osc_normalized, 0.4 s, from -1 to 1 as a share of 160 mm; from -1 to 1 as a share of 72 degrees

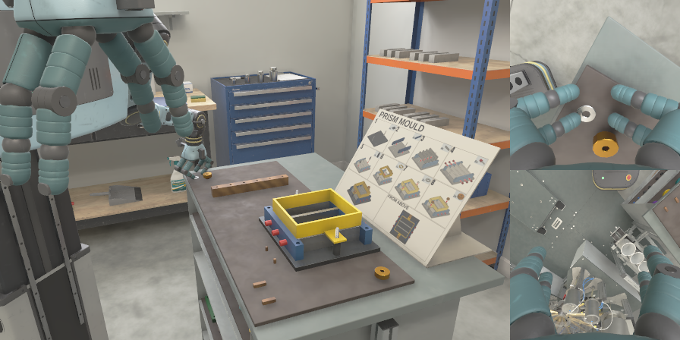R 426 -198 454, 0 0 -100, 0 100 0, 112, tips 19 -66 131, 19 66 131, -19 66 131, -19 -66 131. L -148 649 4, -10 2 -99, 24 97 0, 30, tips 18 23 109, 19 -23 109, -19 -24 109, -19 23 109. Base. Camera 658 -402 539, -44 82 -37, 89 46 -3

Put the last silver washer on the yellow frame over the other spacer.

[0.002, 0.002, 0.000, 0.000, 0.000, 0.000, -1.00, 0.000, 0.000, 0.000, 0.000, 0.000, 0.000, 0.000, 0.000, 0.000, 0.000, 0.000, 0.000, 0.001, 0.010, -0.002, 0.000, 0.000, 0.000, 0.46, 0.000, 0.000, 0.000, 0.000, 0.000, 0.000, 0.000, 0.000, 0.000, 0.000, 0.000, 0.000, 0.000, 0.000, 0.000]
